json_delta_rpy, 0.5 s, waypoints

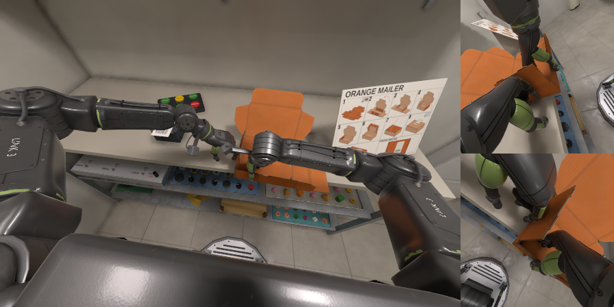R 376 -28 894, -32 -1 -95, 95 1 -32, 50, tips 15 38 125, 19 105 124, 3 100 124, -13 107 122, -28 104 102. L 427 77 919, 0 -2 -100, -23 97 -2, 30, tips 15 -16 125, 16 -77 125, 6 -44 74, -10 -40 66, -21 -40 59. Base. Head 8 54. Camera 95 12 1408, 59 8 -81, 14 -99 0

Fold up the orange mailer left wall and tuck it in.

{"right": {"position": {"x": -0.2, "y": 0.4, "z": -1.0}, "rotation": {"roll": 0.2, "pitch": 0.7, "yaw": 0.3}, "grip": 0.50, "thumb": {"thumb_x": 0.9, "thumb_y": 2.9, "thumb_z": -1.2}, "index": {"index_x": 0.4, "index_y": 0.0, "index_z": 0.0}, "middle": {"middle_x": 1.0, "middle_y": 2.1, "middle_z": 0.2}, "ring": {"ring_x": 0.1, "ring_y": 0.1, "ring_z": 0.0}, "little": {"little_x": -0.1, "little_y": -0.2, "little_z": -0.2}}, "left": {"position": {"x": 9.5, "y": -25.3, "z": -5.4}, "rotation": {"roll": 4.0, "pitch": 0.9, "yaw": -6.9}, "grip": 0.35, "thumb": {"thumb_x": 0.1, "thumb_y": 0.3, "thumb_z": -0.5}, "index": {"index_x": 0.0, "index_y": -7.5, "index_z": 0.0}, "middle": {"middle_x": 0.0, "middle_y": 0.0, "middle_z": 0.1}, "ring": {"ring_x": 0.0, "ring_y": 0.1, "ring_z": 0.0}, "little": {"little_x": -0.2, "little_y": -0.1, "little_z": -0.2}}}
